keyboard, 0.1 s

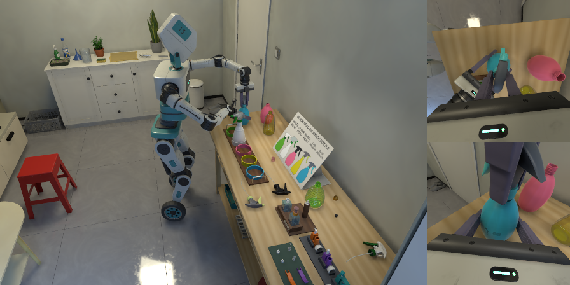R 216 1184 2048, 56 56 61, 73 0 -68, 88. L 207 1078 2036, 0 100 0, 96 0 28, 31. Base. Camera 1239, -1 57 82, 100 2 0

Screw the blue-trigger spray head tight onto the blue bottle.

R> x5 L> e11 x8
